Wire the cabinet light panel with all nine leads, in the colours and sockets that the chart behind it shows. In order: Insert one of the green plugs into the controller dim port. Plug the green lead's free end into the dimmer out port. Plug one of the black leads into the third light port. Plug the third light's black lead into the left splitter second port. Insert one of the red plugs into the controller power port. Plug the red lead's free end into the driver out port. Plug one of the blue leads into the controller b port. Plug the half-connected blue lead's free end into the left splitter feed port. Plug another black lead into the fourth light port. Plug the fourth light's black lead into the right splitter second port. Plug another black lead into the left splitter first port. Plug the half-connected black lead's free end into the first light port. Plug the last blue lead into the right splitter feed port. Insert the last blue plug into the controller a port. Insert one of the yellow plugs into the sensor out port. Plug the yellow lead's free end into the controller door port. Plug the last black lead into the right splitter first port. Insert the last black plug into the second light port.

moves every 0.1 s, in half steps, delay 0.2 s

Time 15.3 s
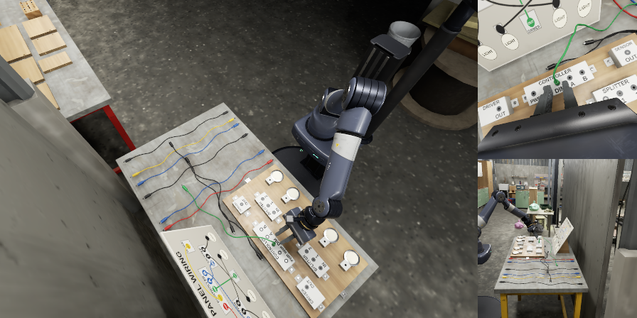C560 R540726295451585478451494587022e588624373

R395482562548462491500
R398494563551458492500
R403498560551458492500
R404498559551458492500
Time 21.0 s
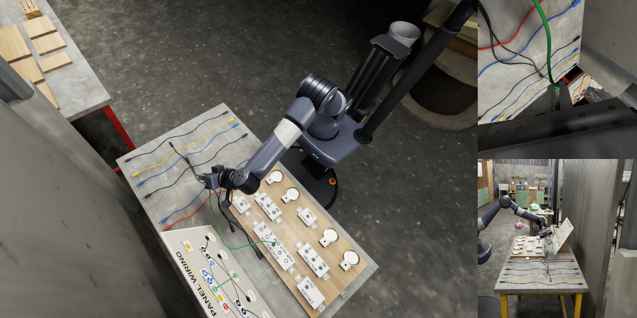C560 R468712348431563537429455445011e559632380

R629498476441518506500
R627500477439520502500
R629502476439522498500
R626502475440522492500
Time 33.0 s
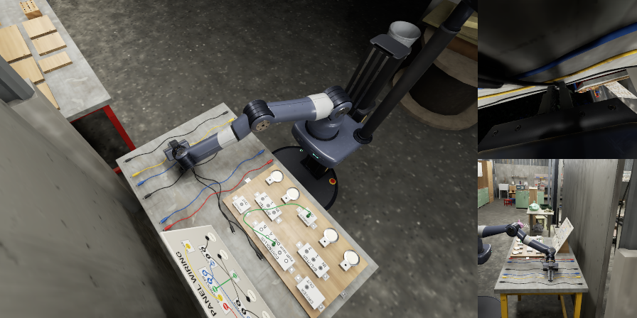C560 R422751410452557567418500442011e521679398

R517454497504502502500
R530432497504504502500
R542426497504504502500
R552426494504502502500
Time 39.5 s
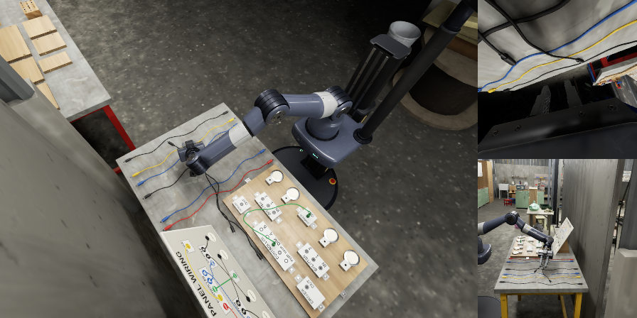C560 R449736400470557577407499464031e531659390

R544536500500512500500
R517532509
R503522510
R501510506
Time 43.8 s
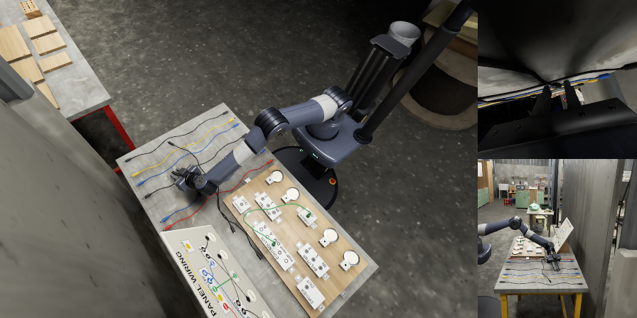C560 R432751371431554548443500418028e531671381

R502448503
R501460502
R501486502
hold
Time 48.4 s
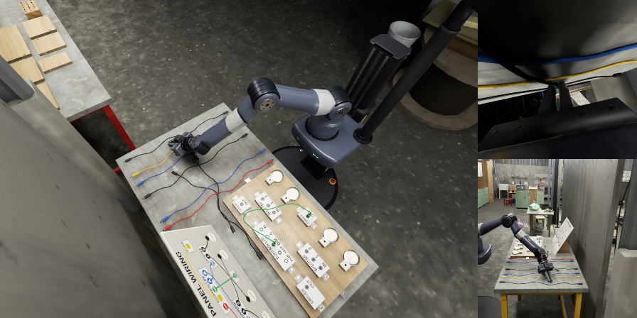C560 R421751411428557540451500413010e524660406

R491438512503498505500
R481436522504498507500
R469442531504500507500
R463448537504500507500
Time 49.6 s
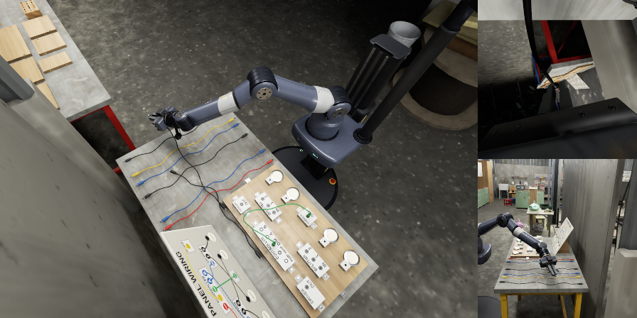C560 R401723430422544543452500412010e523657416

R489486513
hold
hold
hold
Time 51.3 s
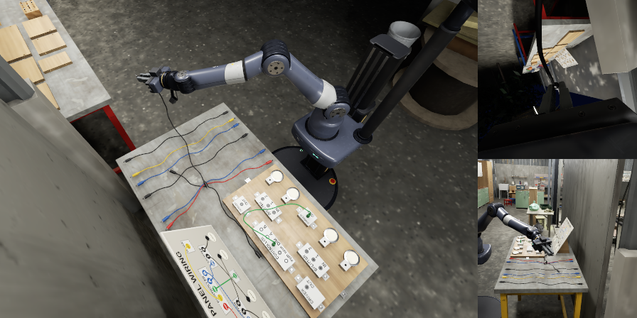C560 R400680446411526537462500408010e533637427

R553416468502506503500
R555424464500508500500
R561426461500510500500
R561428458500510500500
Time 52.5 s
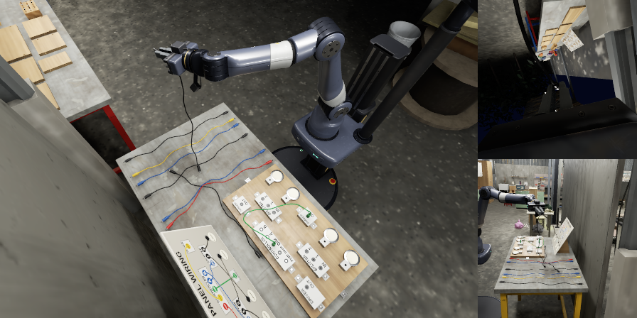C560 R437631420418522553446500416010e566613416

R562432456500510500500
R558438460500510500500
R554442465500510500500
R542456472500508500500
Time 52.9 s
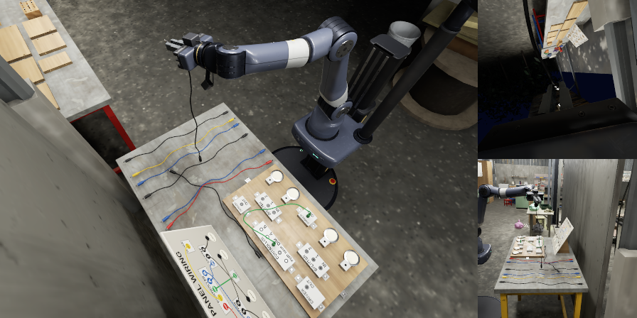C560 R450616410422522559439500420010e572610413

R529468482
R514482492500502500500
hold
hold
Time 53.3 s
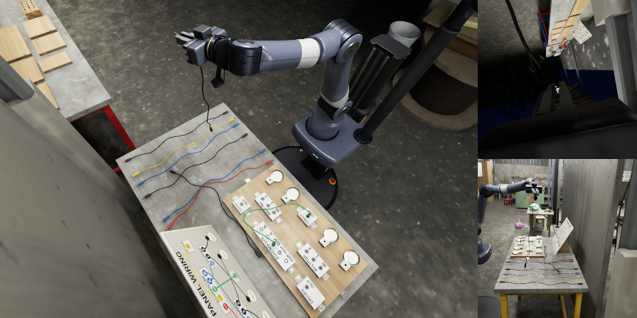C560 R459606403426522563435500424010e574610410

hold
R502500503
hold
hold
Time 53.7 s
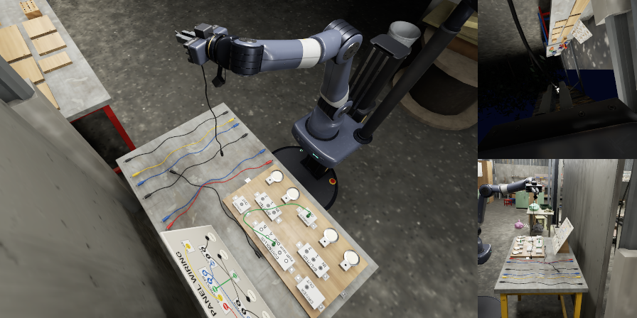C560 R460605403426522564435500424010e574610410

hold
hold
hold
hold
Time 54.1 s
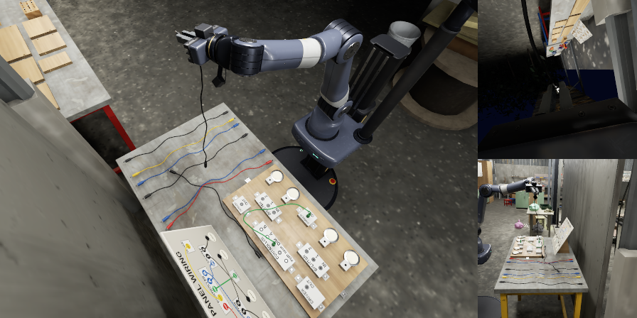C560 R460606403426522564435500424010e574610410

hold
hold
hold
hold
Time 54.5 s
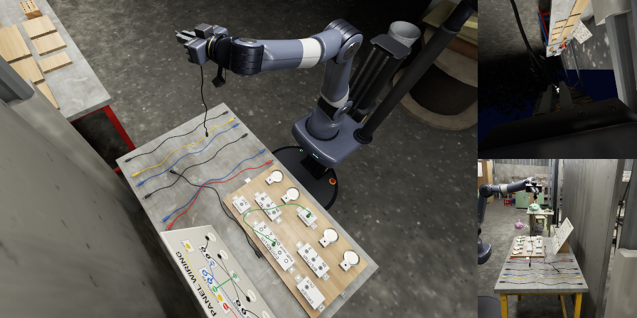C560 R460606403426522564435500424010e574610410

hold
hold
hold
hold
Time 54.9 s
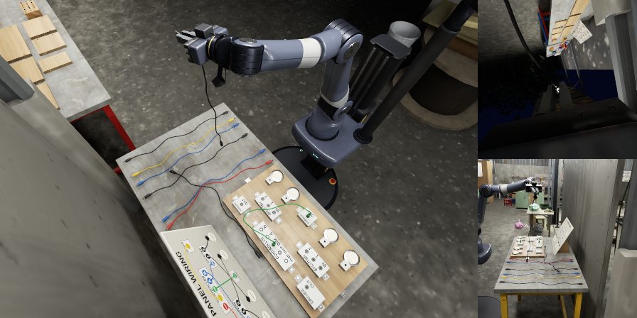C560 R460606403426522563435500424010e574610410

hold
hold
hold
hold
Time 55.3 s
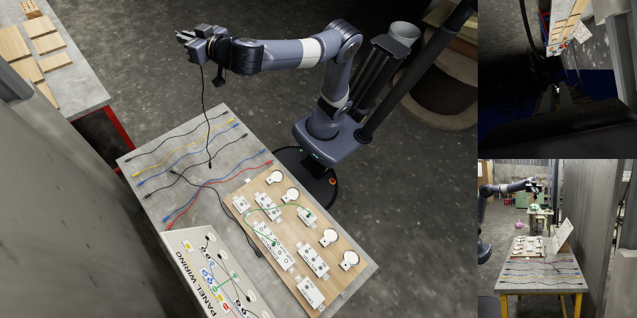C560 R460606403426522564435500424010e574610410

hold
hold
hold
hold
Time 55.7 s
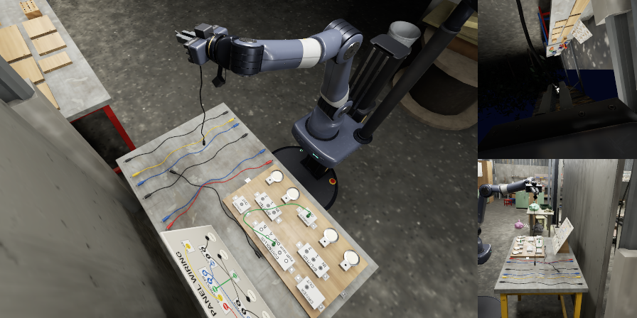C560 R460606403426522564435500424010e574610410

hold
hold
hold
hold
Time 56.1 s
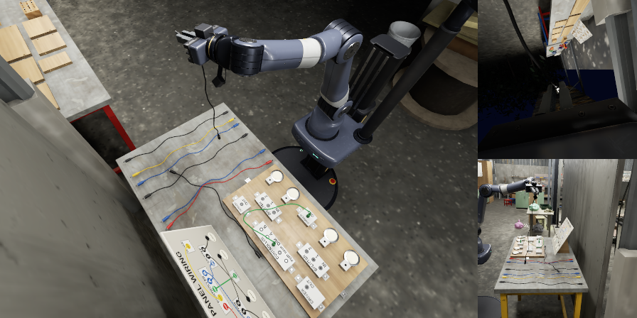C560 R460606403426522563435500424010e574610410

hold
hold
hold
hold
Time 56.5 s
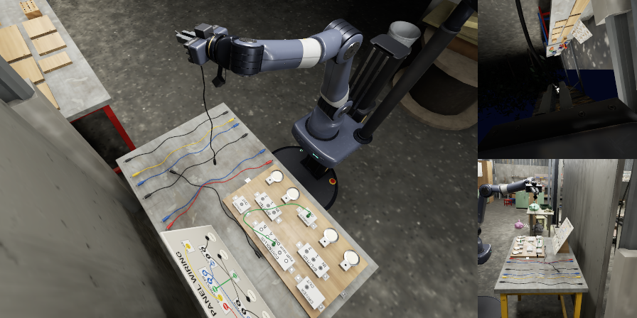C560 R460606403426522563435500424010e574610410

hold
hold
hold
hold
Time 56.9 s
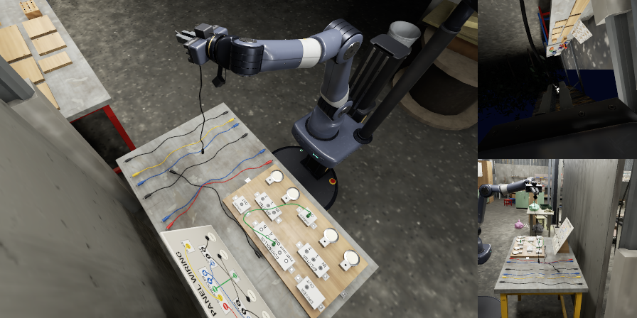C560 R460606403426522564435500424010e574610410

hold
hold
hold
hold
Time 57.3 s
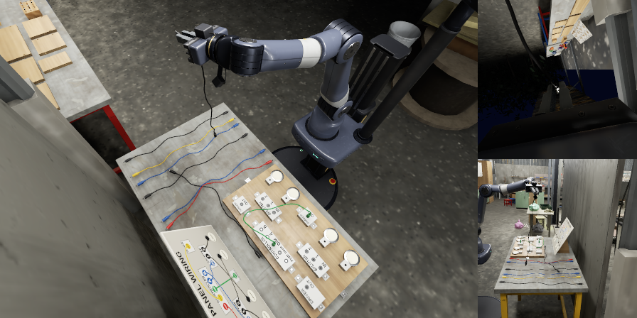C560 R460606403426522563435500424010e574610410

hold
hold
hold
hold
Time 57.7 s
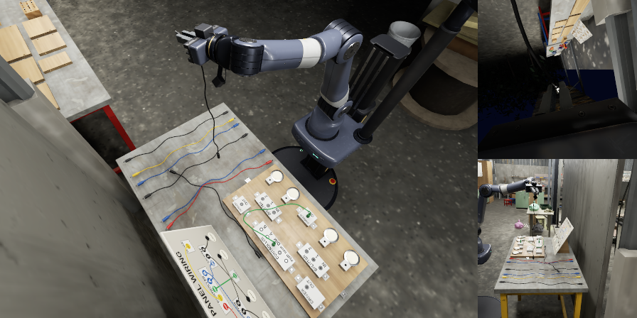C560 R460606403426522563435500424010e574610410

hold
hold
hold
hold
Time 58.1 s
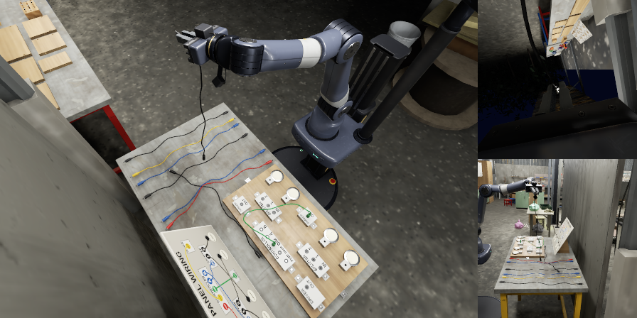C560 R460606403426522564435500424010e574610410

hold
hold
hold
hold
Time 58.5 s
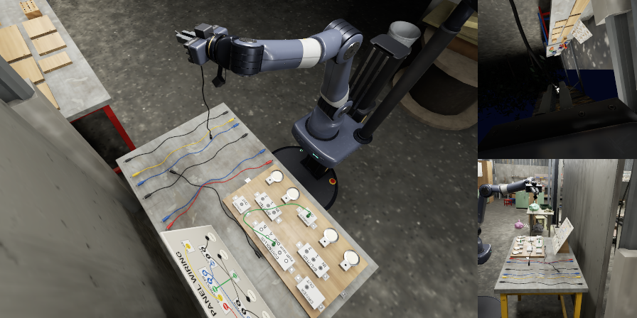C560 R460606403426522563435500424010e574610410

hold
hold
hold
hold
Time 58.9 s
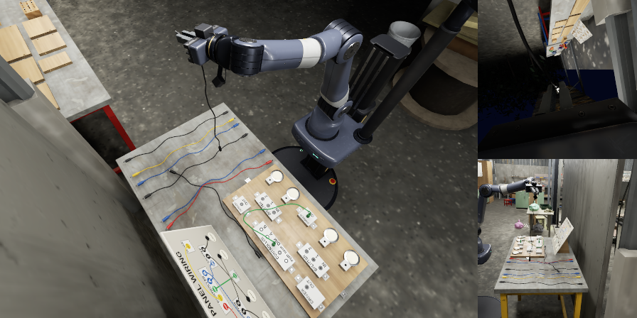C560 R460606403426522563435500424010e574610410

hold
hold
hold
hold
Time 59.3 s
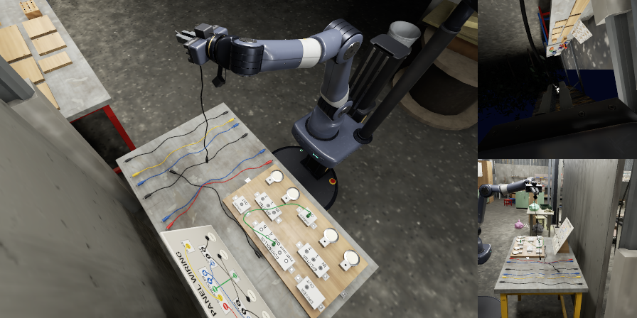C560 R460606403426522563435500424010e574610410

hold
hold
hold
hold
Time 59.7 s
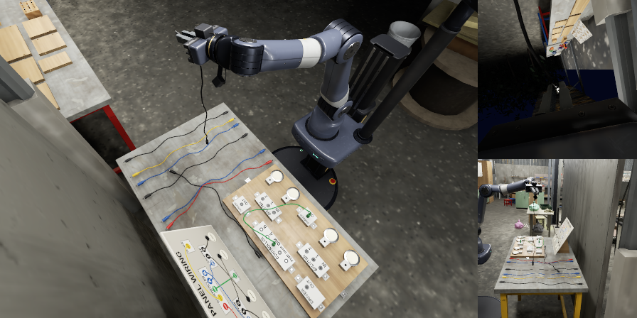C560 R460606403426522564435500424010e574610410

hold
hold
hold
hold
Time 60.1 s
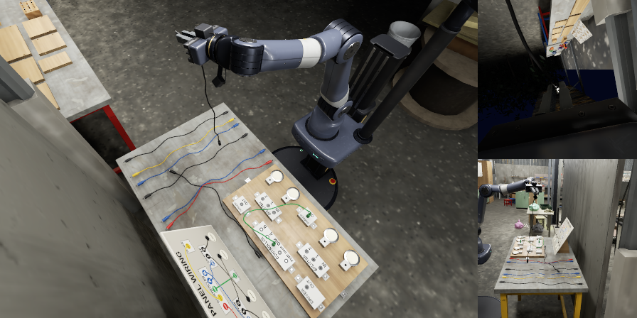C560 R460606403426522563435500424010e574610410

hold
hold
hold
hold
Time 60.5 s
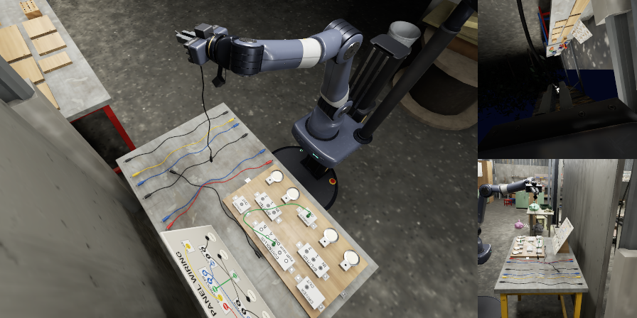C560 R460606403426522563435500424010e574610410

hold
hold
hold
hold
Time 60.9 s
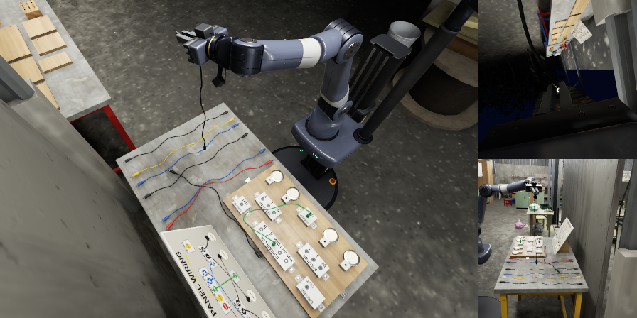C560 R460606403426522564435500424010e574610410

hold
hold
hold
hold
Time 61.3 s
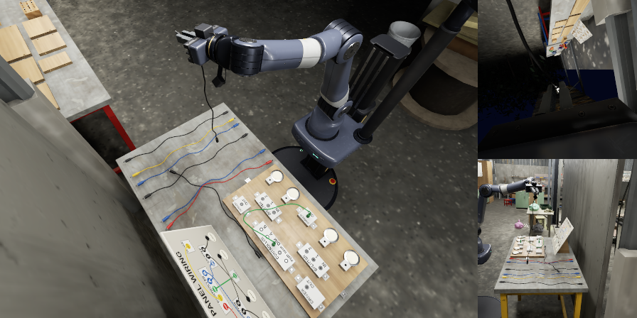C560 R460606403426522563435500424010e574610410

hold
hold
hold
hold
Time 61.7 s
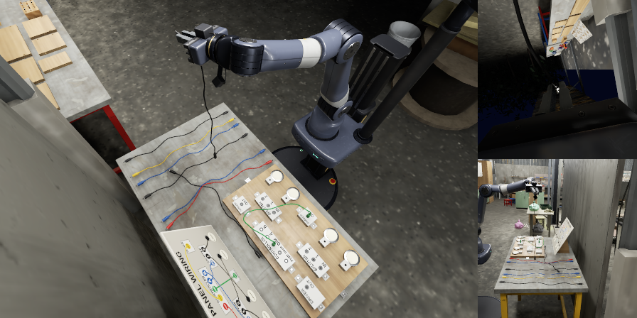C560 R460606403426522563435500424010e574610410

hold
hold
hold
hold
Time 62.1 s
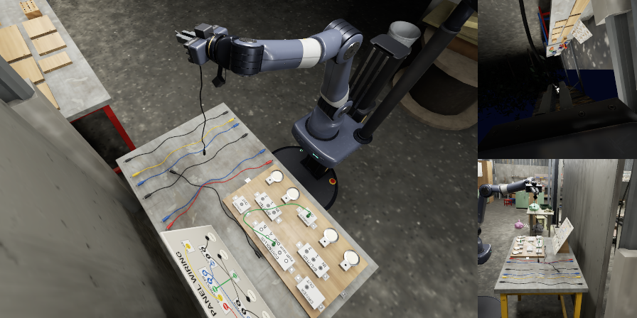C560 R460606403426522564435500424010e574610410

R519512489496502500500
R536526475489506501500
R556540461482510501500
R569552452475514500500
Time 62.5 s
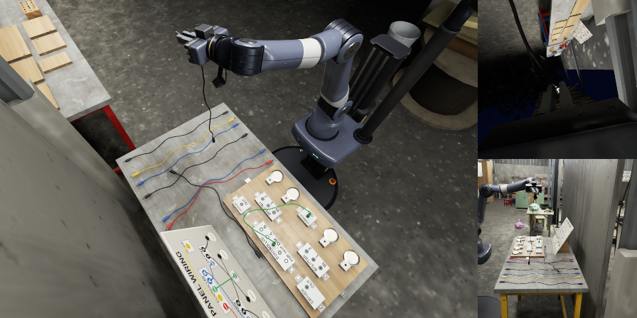C560 R461607402426523564435499424010e575610410

R583562444466516501500
R588568441461520499500
R589574443456524500500
R588578444452526500500
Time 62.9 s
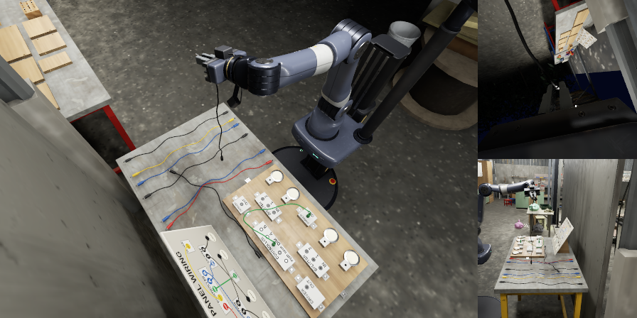C560 R473616393431531565429488430010e580609408

R587582446450526501500
R589584450447528500500
R586588453444528499500
R583588455443528500500
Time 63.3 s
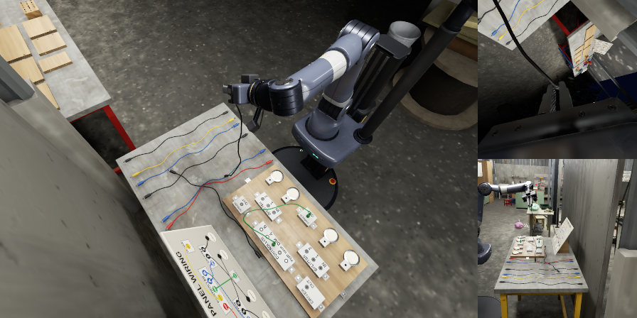C560 R494634379443554561418465454010e585608407

R582590458443530500500
R580590459443530500500
R582594458440530499500
R580592459440530499500
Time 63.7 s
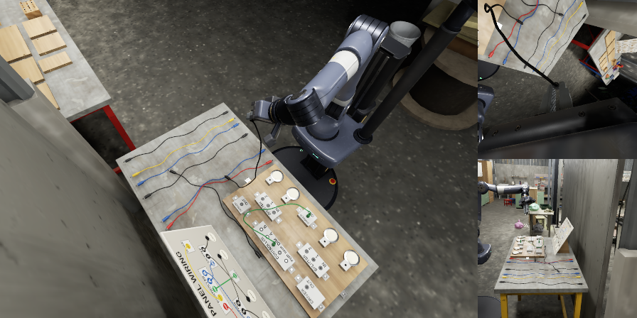C560 R513653369453576546413452490010e591606410

R577594461441530501500
R575596462443530500500
R573602463444528499500
R569604463445526501500
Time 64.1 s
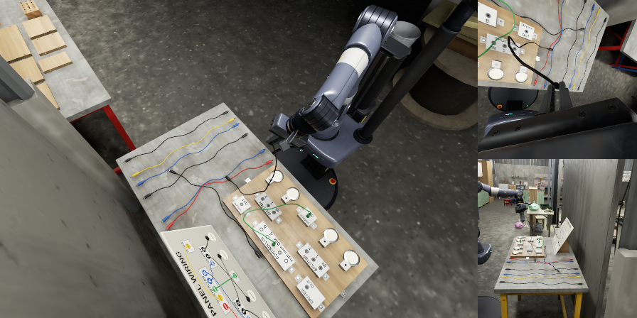C560 R530674360460590519416456530010e599603419

R565604465448524502500
R562606467453524502500
R555600471459520500500
R549594472464516502500
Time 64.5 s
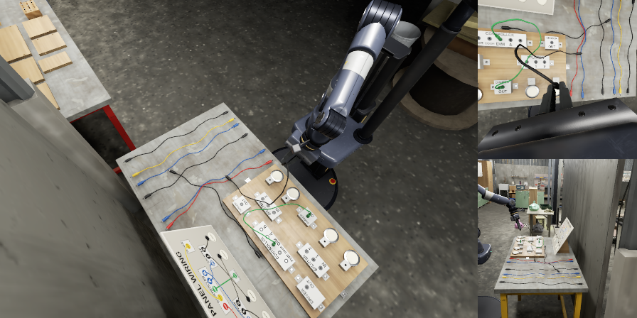C560 R546696352460591491426473561010e603603424

R539582476470514501500
R528574477477510499500
R514566480481508499500
R501558481486508499500
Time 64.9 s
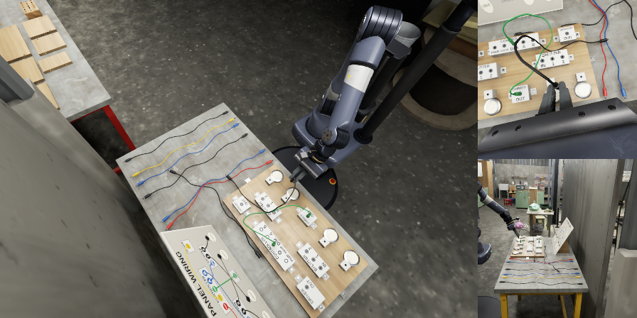C560 R555715347457586475434489575010e601604416

R490552483490506499500
R484546484494502501500
R483536487
R485526490
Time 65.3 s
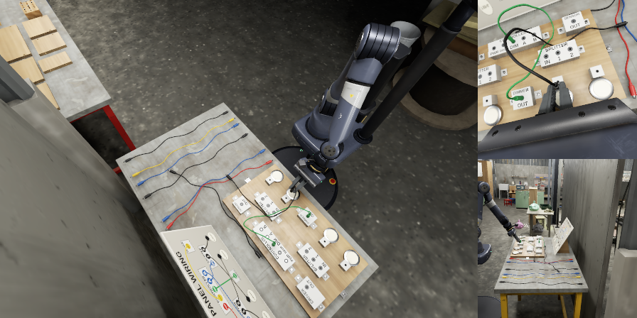C560 R557730342455583467439499580010e596607401

R491514496
R497506499
R498502501
R498500501
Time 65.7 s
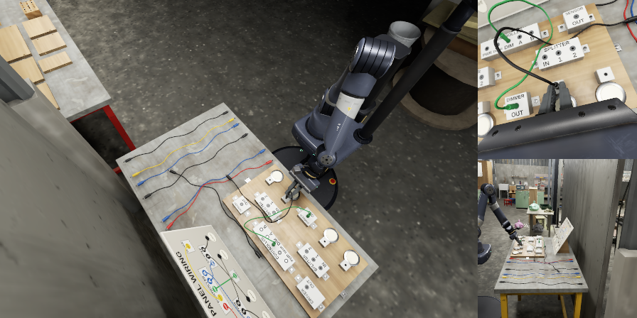C560 R555737340455582466440500580010e592611393

hold
hold
hold
hold
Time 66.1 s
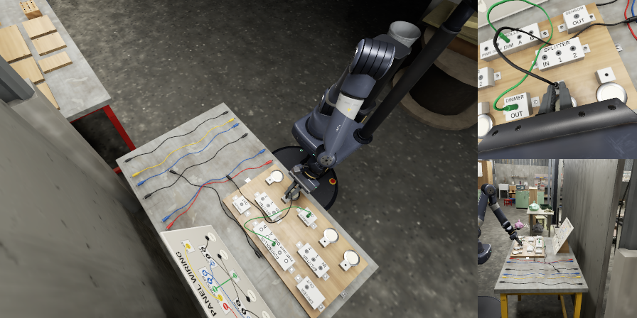C560 R554737339455582466440500580010e592611393

hold
R499500503
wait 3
R498500501
R500504500
R500508500
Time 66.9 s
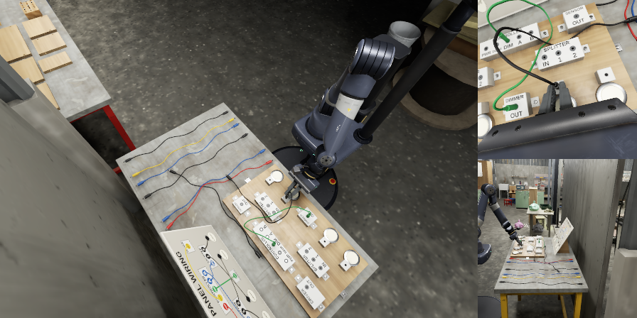C560 R554737340455582466440500580010e592611393

R501508502
R499510503
R499514503499500498500
R498520501
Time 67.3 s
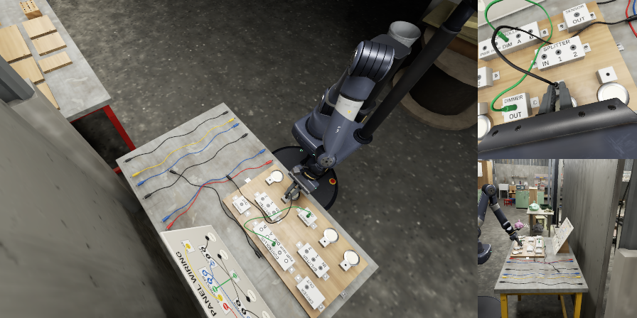C560 R554738339454582466440500580010e592612391

R497524499
R495528498
R495524498
R495526498
